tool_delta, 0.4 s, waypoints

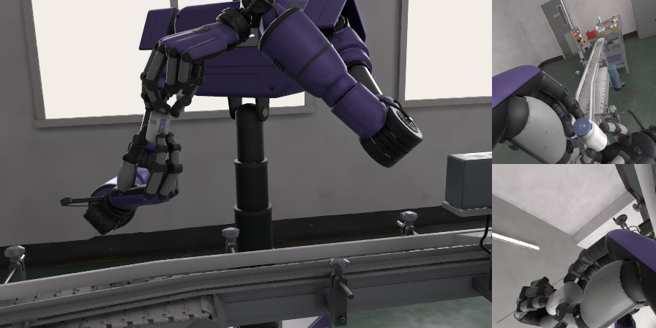R -236 208 1260, 33 -94 -3, 72 28 -63, 38, tips 30 49 218, 41 114 219, 9 112 219, -18 75 98, -39 74 89. L -202 128 1248, -34 94 4, 76 25 60, 20, tips 23 -57 216, 42 -117 220, 10 -90 211, -17 -75 98, -40 -73 89. Camera 1391, -1 22 98, 100 3 0

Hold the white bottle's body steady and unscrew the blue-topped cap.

R500502500499500499485t502547484i497478493m500478491r500501500l501500500 L502500500500500500547t504521501i500488499m501459508r500506509l503504511
